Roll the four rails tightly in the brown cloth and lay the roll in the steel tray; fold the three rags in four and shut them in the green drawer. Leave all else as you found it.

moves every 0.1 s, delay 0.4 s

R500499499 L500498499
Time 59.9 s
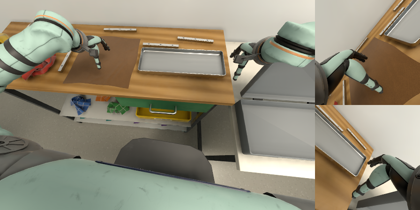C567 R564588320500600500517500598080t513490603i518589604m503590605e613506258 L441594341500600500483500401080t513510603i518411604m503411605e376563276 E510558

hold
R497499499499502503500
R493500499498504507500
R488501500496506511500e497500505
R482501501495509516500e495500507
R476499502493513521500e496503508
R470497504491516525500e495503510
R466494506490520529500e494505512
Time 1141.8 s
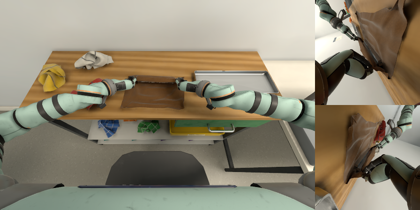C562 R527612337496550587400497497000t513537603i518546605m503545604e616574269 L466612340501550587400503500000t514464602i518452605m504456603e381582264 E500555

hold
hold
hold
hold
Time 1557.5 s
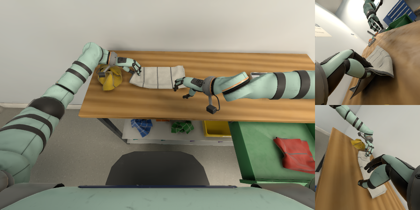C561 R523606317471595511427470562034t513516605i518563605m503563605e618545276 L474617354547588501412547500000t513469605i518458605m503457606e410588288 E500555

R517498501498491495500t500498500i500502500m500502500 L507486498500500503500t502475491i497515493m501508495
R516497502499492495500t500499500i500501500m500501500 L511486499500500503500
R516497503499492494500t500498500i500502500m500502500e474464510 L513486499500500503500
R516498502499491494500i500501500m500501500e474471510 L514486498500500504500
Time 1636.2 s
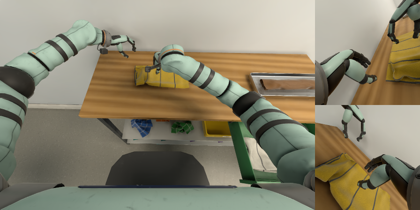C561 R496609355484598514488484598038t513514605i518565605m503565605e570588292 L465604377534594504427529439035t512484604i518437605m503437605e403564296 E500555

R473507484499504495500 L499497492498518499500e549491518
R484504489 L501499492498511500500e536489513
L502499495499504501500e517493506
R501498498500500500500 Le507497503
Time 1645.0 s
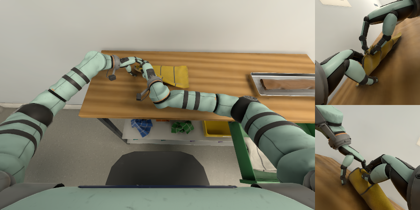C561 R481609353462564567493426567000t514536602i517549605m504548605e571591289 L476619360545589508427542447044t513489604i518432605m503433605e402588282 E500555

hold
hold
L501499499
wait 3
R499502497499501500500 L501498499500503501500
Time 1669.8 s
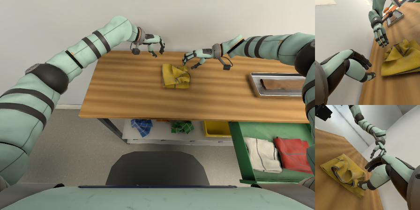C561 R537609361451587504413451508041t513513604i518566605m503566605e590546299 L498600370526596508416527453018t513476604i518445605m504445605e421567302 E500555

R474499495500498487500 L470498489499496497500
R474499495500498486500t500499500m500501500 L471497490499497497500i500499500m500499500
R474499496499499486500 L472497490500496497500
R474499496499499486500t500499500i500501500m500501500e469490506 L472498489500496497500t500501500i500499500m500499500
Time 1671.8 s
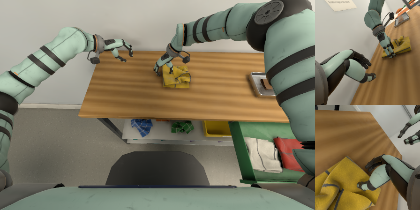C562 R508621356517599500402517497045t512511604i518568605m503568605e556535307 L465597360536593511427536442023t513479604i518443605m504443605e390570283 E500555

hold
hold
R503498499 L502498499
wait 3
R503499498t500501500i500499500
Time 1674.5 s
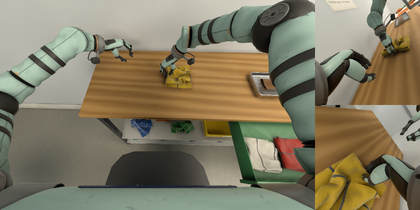C562 R513622357517599500402517498002t513535601i517548604m503551603e559535307 L465597360536593511427536442023t513479604i518443605m504443605e390570283 E500555

R503487498t501508497i500492497
R503487499t501509497m500497499
R503487499i499491497
R503487499
R503487499i499491497m500497499
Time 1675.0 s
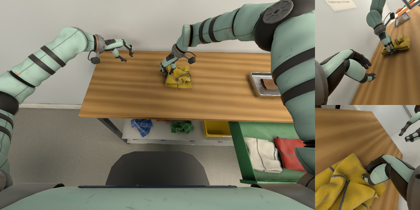C562 R514619356517599500402517498001t514535602i517548604m503550604e560532306 L465597360536593511427536442023t513479604i518443605m504443605e390570283 E500555

R503488499t501510497m500496499
R502492498
Rt501510496i500490496
Rt501511496
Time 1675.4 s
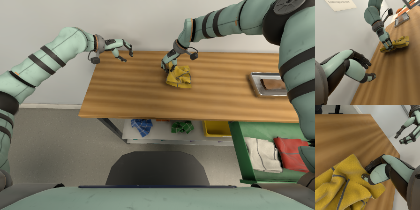C562 R515615357517599500401517498001t514535602i517548605m503549604e561529306 L465597360536593511427536442023t513479604i518443605m504443605e390570283 E500555

Rm501496498
hold
R501497499
R504489497500500501500
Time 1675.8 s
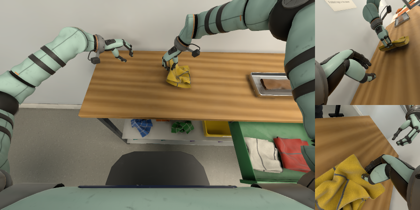C562 R515612357517599500402517498001t514535603i518548605m503549605e562527305 L465597360536593511427536442023t513479604i518443605m504443605e390570283 E500555

R508480495500500503500
R511476494500500503500
R511475494500500503500
R510476494500500503500
R510476493499500503500
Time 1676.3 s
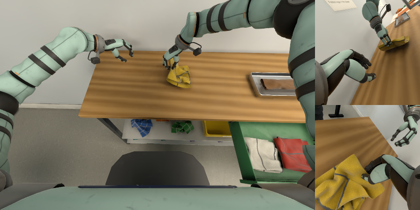C562 R516609356516599500401516498001t514535603i518548605m504549605e563526305 L465597360536593511427536442023t513479604i518443605m504443605e390570283 E500555

R514478491499501503500
R517481488500501504500
R519482486500500504500
R520482486499500503500
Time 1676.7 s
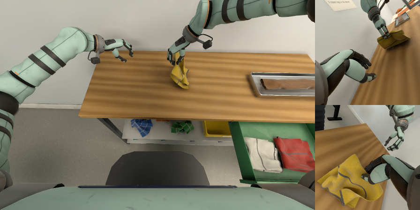C562 R520599354511599500401511498001t514535603i518548605m504549605e570518302 L465597360536593511427536442023t513479604i518443605m504443605e390570283 E500555

R519481487499501503500
R519482487499501503500
R519482487500500503500
R519483486500500503500
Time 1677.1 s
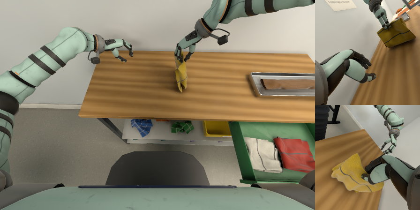C562 R528591349506600500400506499001t514535603i518548605m504549605e579512297 L465597360536593511427536442023t513479604i518443605m504443605e390570283 E500555

R520487485499500503500
R522492484499500503500e524503486
R523495484e524505485
R523495483499500502500
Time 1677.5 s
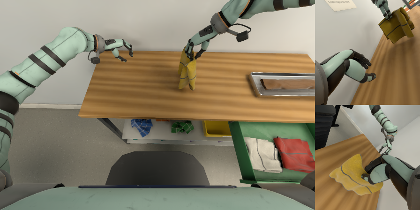C562 R537582343501600500400501500001t514535603i518548605m504549605e592506288 L465597361536593511427536442023t513479604i518443605m504443605e390570283 E500555

R522495483499500503500
R520495485500500502500e521507484
R512497490500500501500
R504498496
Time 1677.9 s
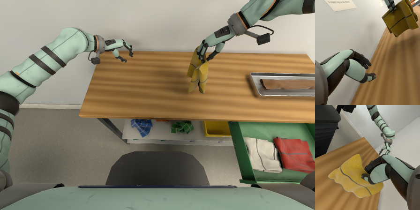C562 R546580336497600500400497500001t514535603i518548605m504549605e602507280 L465598361536593511426536442023t513479604i518443605m504443605e390571284 E500555

hold
hold
hold
hold
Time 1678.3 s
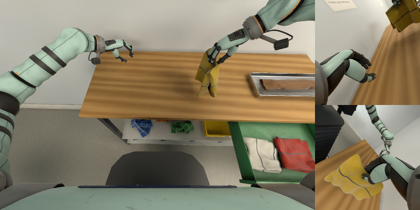C561 R552580333494600500400494500001t514535603i518548605m504549605e608509276 L465598361536593511426536442023t513479604i518443605m504443605e390571284 E500555

hold
hold
hold
hold
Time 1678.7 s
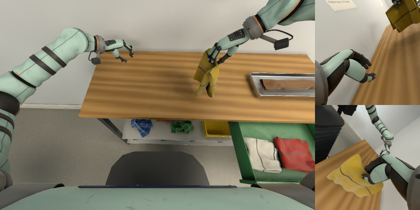C561 R552580332495600500400495500001t514535603i518548605m504549605e608509275 L465598361536593511426536442023t513479604i518443605m504443605e390571284 E500555

hold
hold
hold
hold
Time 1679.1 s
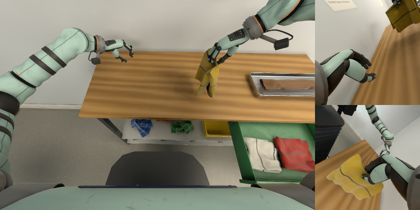C561 R552580333494600500400494500001t514535603i518548605m504549605e608509276 L465598361536593511426536442023t513479604i518443605m504443605e390571284 E500555

hold
hold
hold
hold
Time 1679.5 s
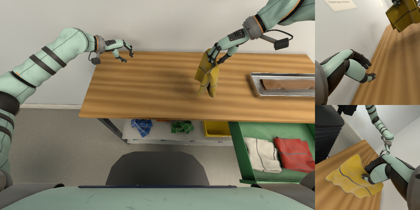C561 R552580332494600500400494500001t514535603i518548605m504549605e608509276 L465598361536593511426536442023t513479604i518443605m504443605e390571284 E500555

hold
hold
hold
hold
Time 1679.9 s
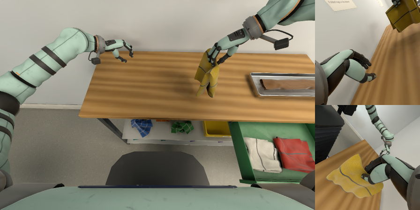C561 R552580332494600500400494500001t514535603i518548605m504549605e608509276 L465598361536593511426536442023t513479604i518443605m504443605e390571284 E500555

hold
R510498490500500501500 L495498492500495500500
R521497481 L490498484500491499500
R525496477500501502500e522510475 L489498480500490498500e480492483
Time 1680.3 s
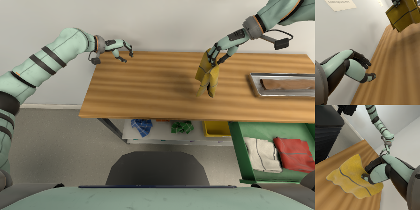C561 R552580332494600500400494500001t514535603i518548605m504549605e608509276 L465598361536593511426536442023t513479604i518443605m504443605e390571284 E500555

R526497477 L489498481500490498500
R526498479500500501500 L489498482500490498500
R525497480500500502500 L488499483499490498500
R524498479e516511474 L488499482499490498500
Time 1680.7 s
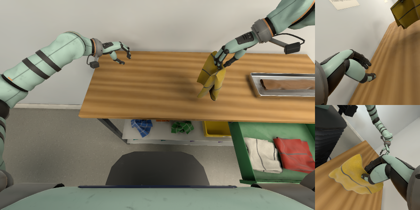C561 R558579327493600500400493500001t514535603i518548605m504549605e612509270 L462598357536592514432536436023t513479604i518443605m504443605e386570280 E500555

R524498478499501501500 L488499482500490498500
R525499477499501501500 L489498482500490498500
R525500475500500501500 L490499482500490499500
R525500475500500501500 L492499483500490499500
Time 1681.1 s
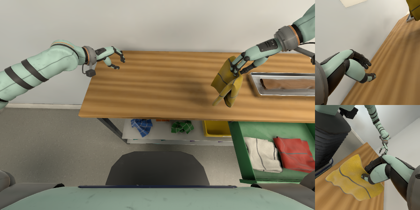C561 R570579317490600501400490501001t514535603i518548605m504549605e623515255 L456598349536591520446538425023t513479604i518443605m504443605e376566270 E500555

R525500475499500501500 L494500484500491498500
R524501475499500501500 L495500486501491498500
R524501475499501501500 L495500486501491498500
R524501475 L495500485501491498500
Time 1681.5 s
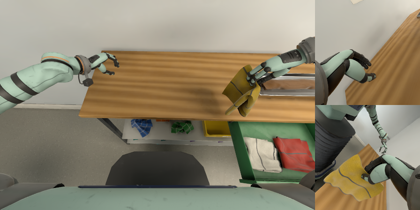C561 R581579307488599501401488502001t514535603i518548605m504549605e628520241 L451598342534590526459539417023t513479604i518443605m504443605e372569261 E500555

R524501475500500501500 L496500485501491499500
R520503475e500513475 L496500485501491499500
R517505475 L495499485501491498500
R515506476 L495500486501491498500
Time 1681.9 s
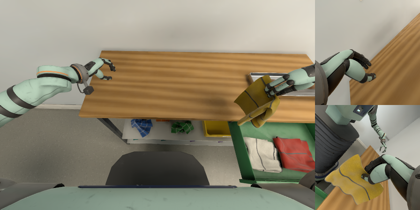C561 R590580298487599500401487503001t514535603i518548605m504549605e629524231 L449598336534589531471541414023t513479604i518443605m504443605e372573256 E500555

R514506476 L495500487501492499500
R514506476 L497499491500495499500
R514506475
R514507475e495505481
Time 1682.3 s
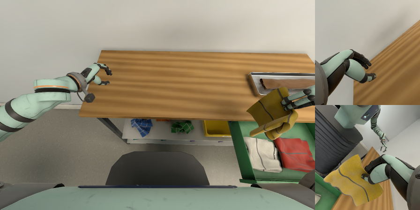C561 R600583285485599501401485503001t514535603i518548605m504549605e629529216 L447598330531588537486543411023t513479604i518443605m504443605e372580247 E500555

R514507477e495502485
R511511483499501499500e496494492
R508515489e498490499
R507516492500501499500e499490502
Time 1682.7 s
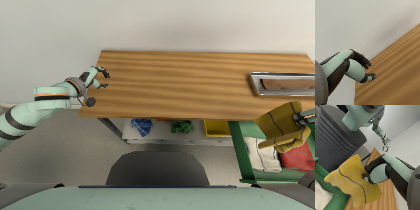C561 R606586275486599501401486503001t514535603i518548605m504549605e627532207 L446598328530587539490543410023t513479604i518443605m504443605e373582245 E500555

R508516493500502498500
R508516492500502498500
R507516492e500493504
R507516492500502499500e501491508
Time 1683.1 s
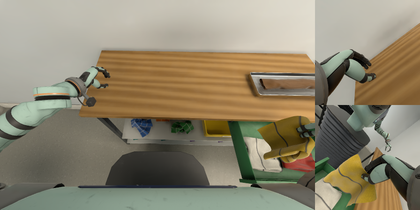C561 R610592270486599500401486504001t514535603i518548605m504549605e625529205 L446598328530587539490543410023t513479604i518443605m504443605e373582245 E500555

R507515493500502498500e501492507
R504508495
R501502497
hold
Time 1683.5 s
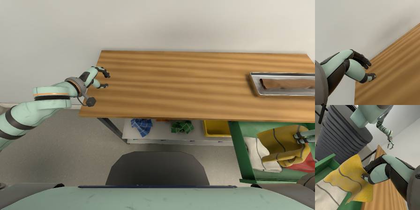C561 R614600267488599500401488507001t514535603i518548605m504549605e625527206 L446598328530587539490543410023t513479604i518443605m504443605e372582245 E500555

hold
hold
hold
R499498500 L499499499
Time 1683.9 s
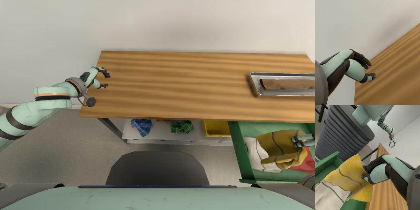C561 R616604265489599501401489508001t514535603i518548605m504549605e625525208 L446598328530587538490543410023t513479604i518443605m504443605e373582245 E500555

L498499499
hold
R499498499
hold
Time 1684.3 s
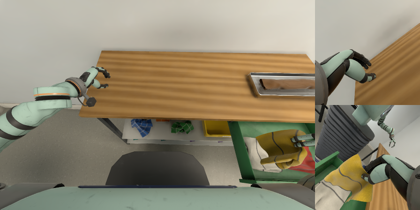C561 R616604266489599501401489508001t514535603i518548605m504549605e625525208 L446598328530587538490543410023t513479604i518443605m504443605e373582245 E500555

hold
hold
hold
hold
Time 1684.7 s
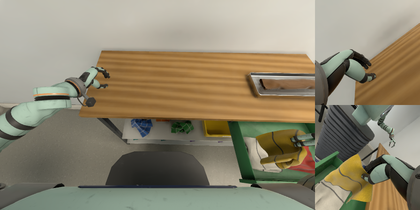C561 R615604266489599501401489508001t514535603i518548605m504549605e625525208 L446598328530587538490543410023t513479604i518443605m504443605e372582245 E500555

hold
hold
R509500499499501498500
R519502499499502495500
